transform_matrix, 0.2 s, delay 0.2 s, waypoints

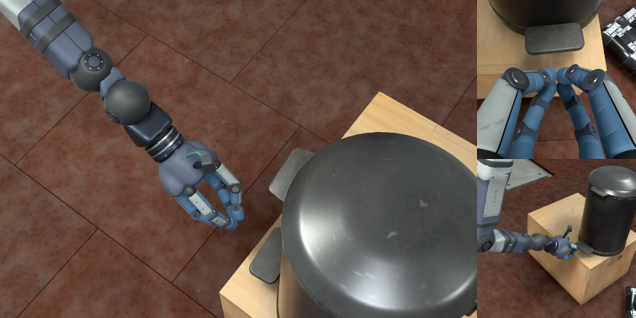R 317 -11 384, 79 -3 -61, -46 -69 -56, 6, tips 0 -11 147, 11 0 147, 0 11 147, -10 0 147. Camera 607 -319 1348, -31 37 -88, 80 60 -4
matrix: 0.406 -0.462 0.789 0.317 -0.723 -0.690 -0.033 -0.011 0.559 -0.557 -0.614 0.384; gripper: 0.006; thumb: 0.000 -0.011 0.147; index: 0.011 0.000 0.147; middle: 0.000 0.011 0.147; ring: -0.010 0.000 0.147

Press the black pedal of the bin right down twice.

matrix: 0.406 -0.464 0.787 0.388 -0.725 -0.688 -0.031 -0.012 0.556 -0.558 -0.616 0.378; gripper: 0.005; thumb: 0.000 -0.010 0.147; index: 0.010 0.000 0.147
